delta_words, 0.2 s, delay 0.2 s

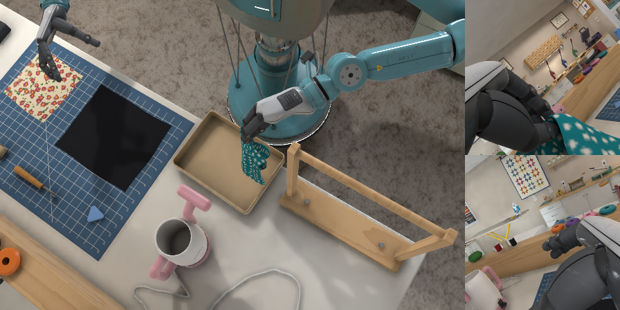R -462 832 524, 69 31 -66, -66 -11 -74, 96, tips 15 -12 123, 21 106 124, 4 106 125. L -58 834 322, -55 79 -29, 69 62 37, 0, tips 16 -42 123, 21 -56 125, 4 -59 124. Camera 1088, -11 94 31, 99 12 0

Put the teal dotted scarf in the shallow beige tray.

R right 0 L left 26 down 84 away 12 tipaway 1 cw 2 tipright 2 close 1t502484493i499513495m500504498
